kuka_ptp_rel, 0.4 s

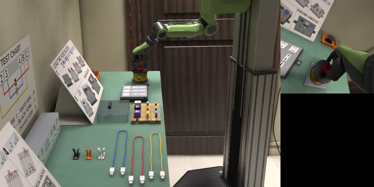R joints -22 27 121 -68 44, 365 -304 891, 0 0 -100, 89 -46 0, 14, tips 1 26 123, 19 67 126, 7 45 70, -10 42 61. Torso joints 835. Base. Camera 769 1626 1527, -19 -91 -37, -98 21 -2

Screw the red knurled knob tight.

PTP_REL {A1 0.20, A2 -0.11, A3 -0.16, A4 -0.06, A5 -0.16}
GRIP(24.6)
SET_thumb({thumb_x -3.9, thumb_y -20.4, thumb_z 3.8})
SET_index({index_x -2.3, index_y 19.9, index_z 3.7})
